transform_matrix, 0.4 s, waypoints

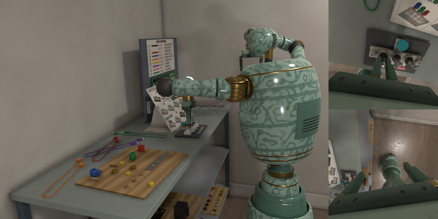R 408 -236 332, 0 0 -100, -57 -82 0, 110. L 431 248 86, 1 0 -100, 60 -80 1, 13. Base. Camera -852 1180 537, 83 -50 -23, -53 -85 -6
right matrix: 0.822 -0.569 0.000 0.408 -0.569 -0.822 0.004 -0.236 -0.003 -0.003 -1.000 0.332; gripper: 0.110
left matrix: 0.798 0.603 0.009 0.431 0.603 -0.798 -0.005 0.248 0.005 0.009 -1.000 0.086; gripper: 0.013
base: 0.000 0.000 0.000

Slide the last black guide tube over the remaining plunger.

right matrix: 0.822 -0.569 0.000 0.408 -0.569 -0.822 0.004 -0.236 -0.002 -0.003 -1.000 0.332
left matrix: 0.800 0.600 0.009 0.431 0.600 -0.800 -0.008 0.249 0.002 0.011 -1.000 0.078; gripper: 0.000
